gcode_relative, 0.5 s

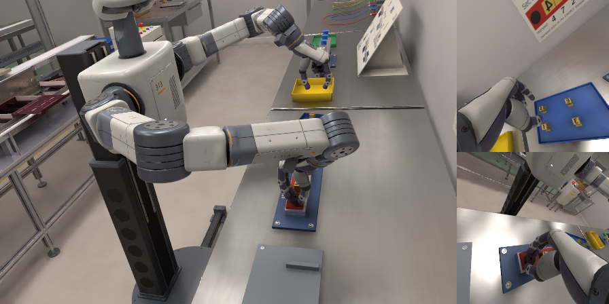R 524 -240 57, -2 0 -100, -77 64 1, 20, tips 14 29 124, 24 64 125, 6 64 125, -9 40 58, -21 40 53. L 542 177 161, 0 0 -100, -100 1 0, 22, tips 15 -21 124, 15 -73 125, 6 -43 74, -10 -40 66, -21 -39 60. Base. Camera 639 -942 612, -30 81 -51, 95 27 -14

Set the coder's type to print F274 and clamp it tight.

T1 G91 G1 X0.0 Y0.6 Z-0.3 A-1.2 B0.5 C-57.3 S4.9
T1 M100 (index) 0.2 -1.2 -0.2
T1 M100 (middle) -0.8 -1.8 -0.1
T1 M100 (ring) -1.0 0.2 -1.2
T1 M100 (little) -0.4 1.3 -2.2
T2 G91 G1 X0.0 Y0.0 Z0.0 A0.0 B0.0 C0.0 S21.7
